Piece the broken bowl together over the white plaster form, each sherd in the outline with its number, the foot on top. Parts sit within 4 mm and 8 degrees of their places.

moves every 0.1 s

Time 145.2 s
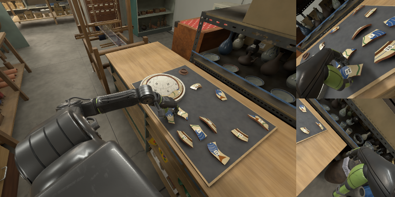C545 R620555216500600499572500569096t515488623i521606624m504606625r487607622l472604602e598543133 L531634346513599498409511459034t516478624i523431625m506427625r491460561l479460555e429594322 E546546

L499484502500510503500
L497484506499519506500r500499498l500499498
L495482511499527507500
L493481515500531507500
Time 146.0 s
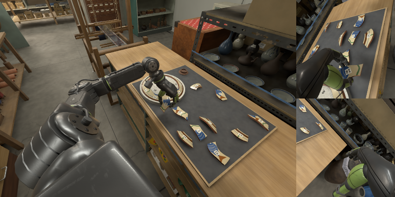C545 R620555216500600499572500569096t515488623i521606624m504606625r487607622l472604602e598543133 L526621356492600498405493531034t515478624i523431625m506427625r490459556l478459551e441584335 E546546

L489491519504532507500
L489492519506532506500
L488493518506532505500
L488494518507532504500
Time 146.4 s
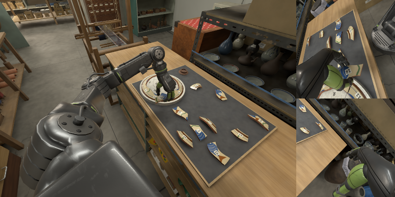C545 R620555216500600499572500569096t515488623i521606624m504606625r487607622l472604602e598543133 L521617365486598511431482570034t515478624i523431625m506427625r490457556l478458551e453580340 E546546

L488495519507532504500
L488496519508532503500e511484508
L488497520508532502500e504480507
L487499520508532501500e501482506
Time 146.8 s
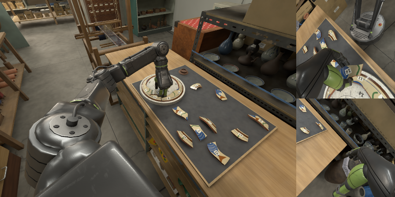C545 R620555216500600499572501569096t515488623i521606624m504606625r487607622l472604602e598543133 L516616374491596528471471591034t515478624i523431625m506427625r490457556l478458551e457574343 E546546

L488501520508532500500e500489503
L488505520508532499500e497494501
L489507519507532498500
L491510517507532497500
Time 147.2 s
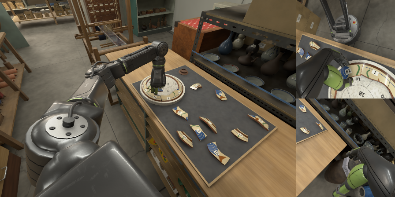C545 R620555216500600499572500569096t515488623i521606624m504606625r487607622l472604602e598543133 L512618384509592538514461591034t515478624i523431625m506427625r490457556l478458551e456571344 E546546

L494512513507530497500
L497510507505523498500
L499506503503515498500
hold
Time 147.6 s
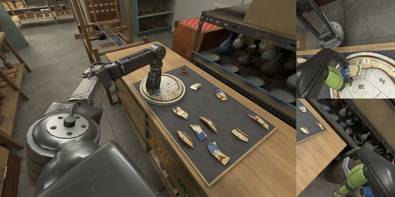C545 R620555216500600499572500569096t515488623i521606624m504606625r487607622l472604602e598543132 L511622388526588539542453578034t515478624i523431625m506427625r490457556l478458551e454571344 E546546

L500500499501502499500
hold
hold
hold
Lt498489498i500503500m501507499
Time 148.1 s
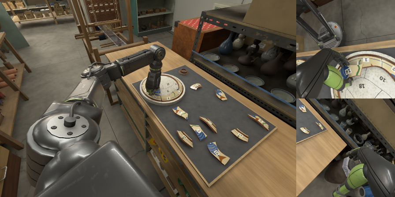C545 R620555216500600499572500569096t515488623i521606624m504606625r487607622l472604602e598543133 L511623388527588539543452577034t515478624i523431625m506427625r490457556l478458551e453571343 E546546

hold
L499498498
hold
Lt501490498m499508497
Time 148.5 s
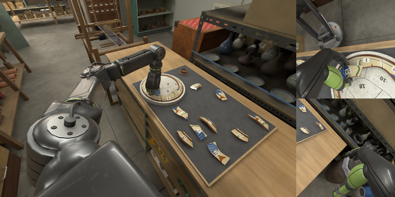C545 R620555216500600499572500569096t515488623i521606624m504606625r487607622l472604602e598543133 L511623387527588539543452577034t513477624i524431625m507427626r490457556l478458551e453571343 E546546

hold
hold
L501503502499499500500
L502507505499499499500
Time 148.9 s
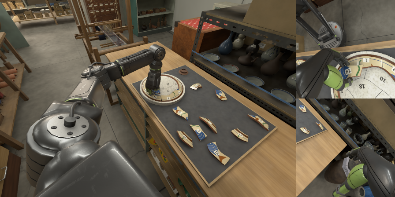C545 R620555216500600499572500569096t515488623i521606624m504606625r487607622l472604602e598543133 L512623388527588539543453577034t514477624i523431625m506427625r490457556l478458551e454571344 E546546

L502508505499499499500
L502507505499498499500
L501504503t502490498
L500501501
